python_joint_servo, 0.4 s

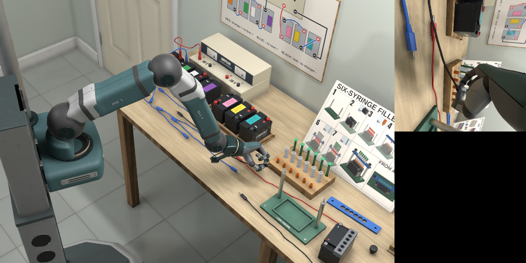R joints 10 57 101 -39 -63, 714 -142 855, 46 -63 -63, 82 57 3, 1, tips 17 35 106, 20 55 109, 7 45 62. Torso joints 677. Base. Camera -10 -1233 2226, 28 67 -68, 93 -37 2
arm.servo_j([0.181, 0.995, 1.765, -0.687, -1.091])
arm.gripper.move(0.001)
arm.move_thumb(0.017, 0.035, 0.106)
arm.move_index(0.020, 0.055, 0.109)
arm.move_middle(0.007, 0.045, 0.062)
torso.move(0.677)
base.move(0.000, 0.000, 0.000)

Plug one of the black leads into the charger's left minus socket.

arm.servo_j([0.114, 0.723, 1.948, -0.596, -1.091])
arm.gripper.move(0.000)
arm.move_thumb(0.019, 0.045, 0.101)
arm.move_index(0.021, 0.043, 0.102)
arm.move_middle(0.007, 0.045, 0.063)
